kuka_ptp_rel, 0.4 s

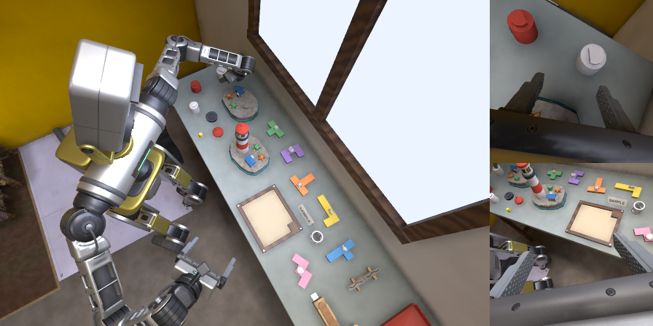R joints 43 46 -11 117 -77 97 -27, 392 -167 360, 10 73 -67, 99 -14 0, 110. L joints -51 62 39 96 -131 109 144, 111 617 104, -57 23 -79, 39 92 0, 73. Torso joints 438. Base. Camera 495 -199 1175, -13 36 -92, 94 34 0

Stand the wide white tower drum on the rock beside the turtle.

L: PTP_REL {A1 2.51, A2 2.36, A3 -5.29, A4 -16.56, A5 -0.78, A6 -6.44, A7 -4.90}
